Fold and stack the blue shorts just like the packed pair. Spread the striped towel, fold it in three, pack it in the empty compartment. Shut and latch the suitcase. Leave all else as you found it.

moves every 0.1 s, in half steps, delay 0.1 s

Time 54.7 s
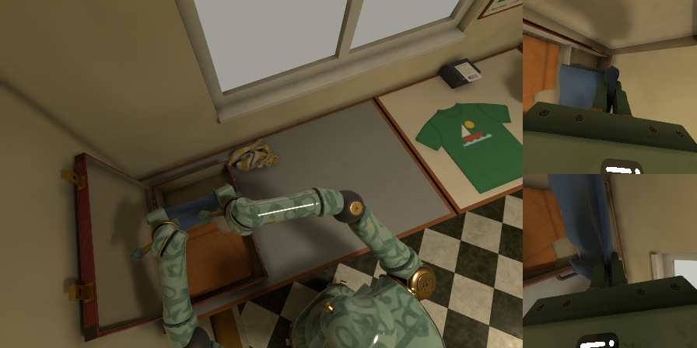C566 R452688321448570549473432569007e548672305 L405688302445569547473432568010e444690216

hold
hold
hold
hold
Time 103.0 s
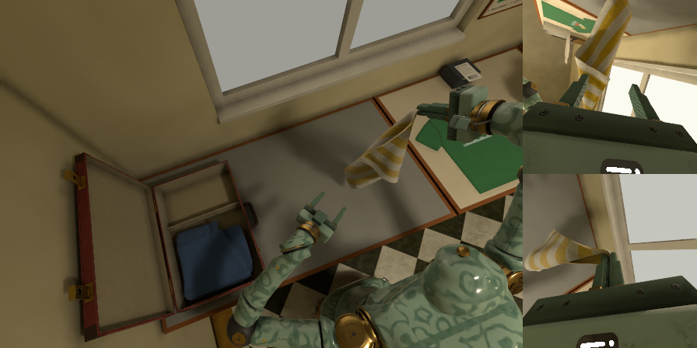C566 R592634358453561564478422558002e665654318 L544699318561528574423500563070e472715225

hold
hold
hold
hold
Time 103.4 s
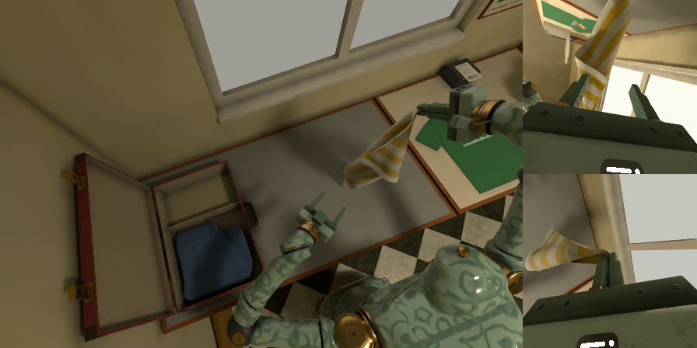C566 R592634358453561564478422558002e665654318 L544699318561528574423500563070e472715225

hold
hold
hold
hold
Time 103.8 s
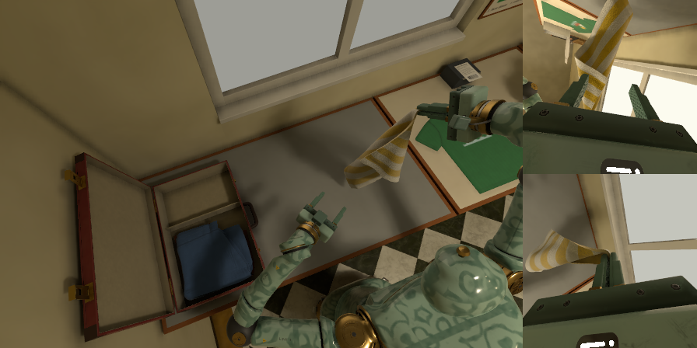C566 R592634358453561564478422558002e665654318 L544699318561528574423500563070e472715225

hold
hold
hold
hold
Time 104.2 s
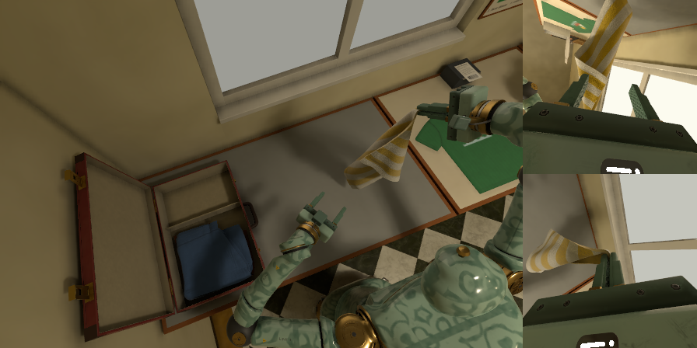C566 R592634358453561564478422558002e665654318 L544699318561528574423500563070e472715225

hold
hold
hold
hold
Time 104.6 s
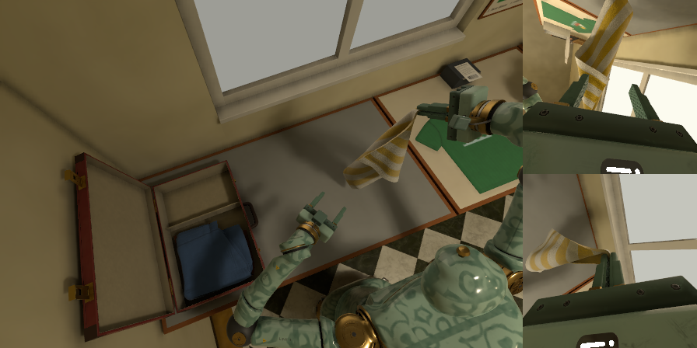C566 R592634358453561564478422558002e665654318 L544699318561528574423500563070e472715225

hold
hold
hold
hold
hold
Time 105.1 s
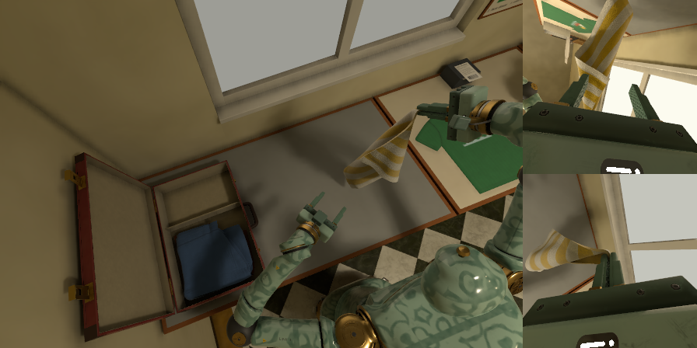C566 R592634358453561564478422558002e665654318 L544699318561528574423500563070e472715225

hold
hold
hold
hold
L501492509500504500486
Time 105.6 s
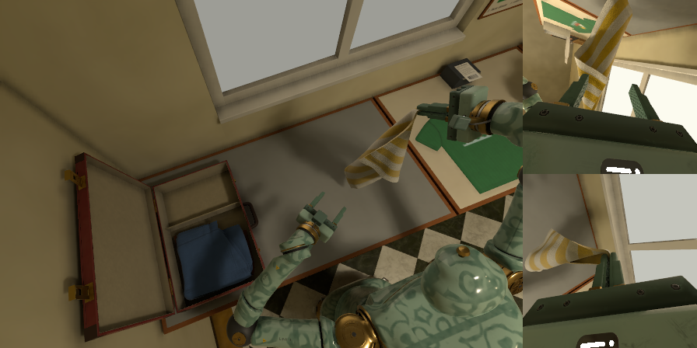C566 R592634358453561564478422558002e665654318 L544699318561528574423500563070e472715225

L499484519499510502500
R500498500 L501476530499516502500
L501472537500520504500
L505470543502524505500
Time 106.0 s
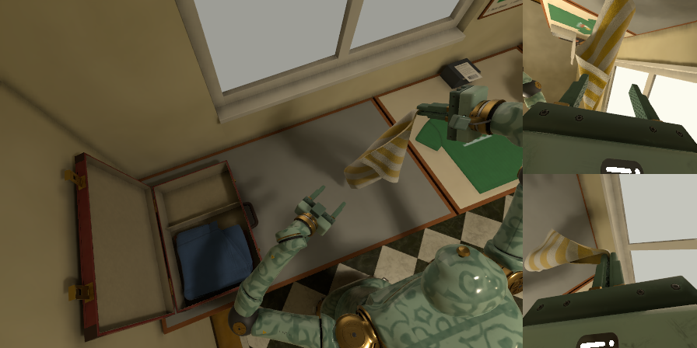C566 R591634358453561564478422558002e665654318 L544696323567529569428499570070e473715231

L506470545502526505500
L511474545500526504500
L511476543500524506500
L515482538500524506500
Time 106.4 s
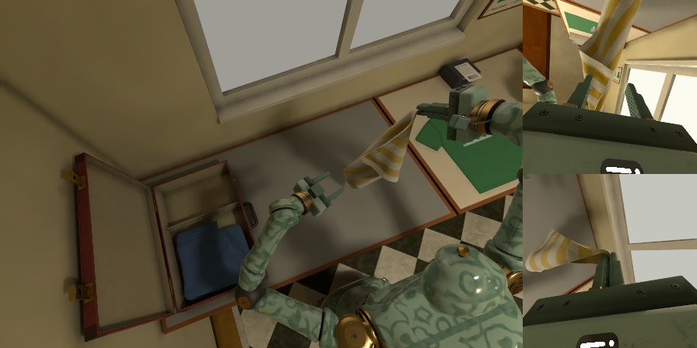C566 R591634358454561564478422558002e665654318 L546690333577532555443496582056e477715248

L519484535500526504500
L521488534502526505500
L524490531502526507500
L527492525500526506500
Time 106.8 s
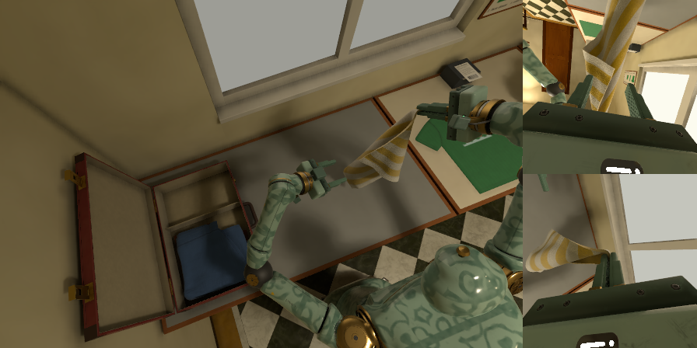C566 R591634358454561564478422558002e665654318 L550687340585535539461494592056e484713263

L529494520500526504500
L530496516502526505500e546488554
L532498512502524507500e550492554
L536500512500518504500e545500543
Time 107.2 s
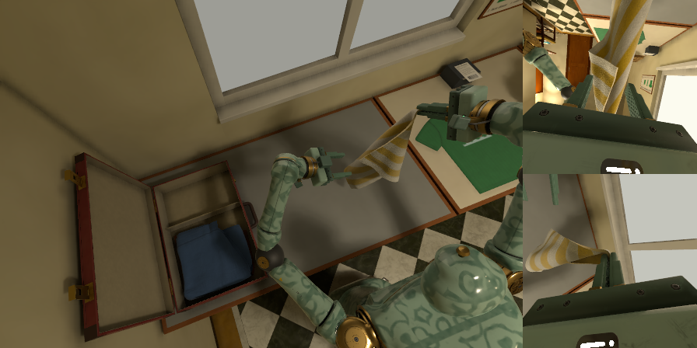C566 R591634358454561564478422558002e665654318 L556686345590538521480492598056e493709275

L539504511499510502500e533504530
L541512511
L544518513
L546520514
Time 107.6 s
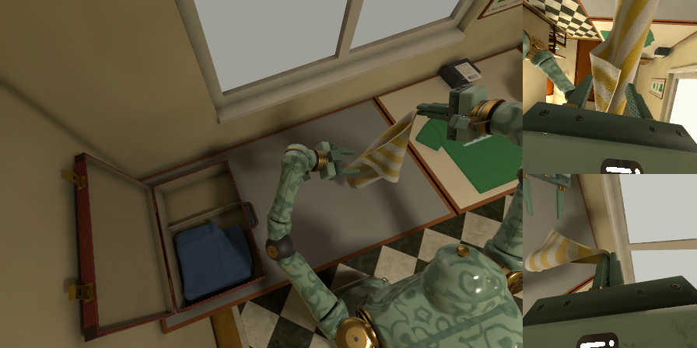C566 R591634358453561564478422558002e665654318 L564688348590540515487492599056e501709283

L543520510
L534518507
L524514505
L513506501
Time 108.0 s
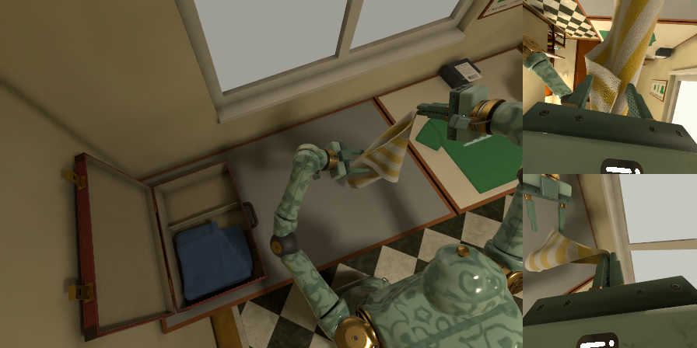C566 R591634358453561564478422558002e665654318 L572693350590540515487492599056e504713286

hold
L501500498
hold
hold
